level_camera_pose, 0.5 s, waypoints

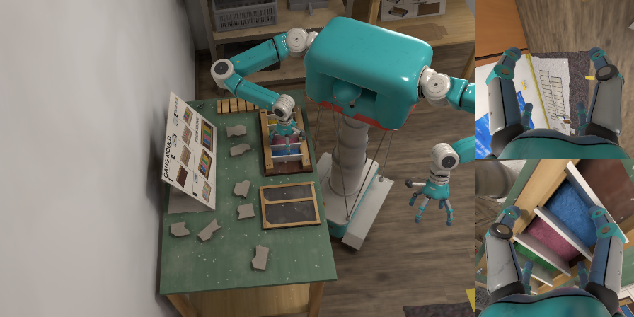R 54 1464 1085, 6 100 0, -100 6 -1, 124, tips 0 -69 123, 68 0 123, 0 69 123, -68 0 123. L 505 1363 669, -10 88 -46, -63 30 72, 124, tips 0 69 123, 68 0 123, 0 -69 123, -68 0 124. Base. Camera 1509, -9 82 56, 99 11 0
R513866521506600500400506499124t500500500i500500500m500500500r500500500 L626841417490588454437530572124t500500500i500500500m500500500r500500500 B500500500

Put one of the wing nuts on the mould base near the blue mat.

R519854515504599488400503491096t500513500i485500500m500484500r514500500 Lt500501499i499500500
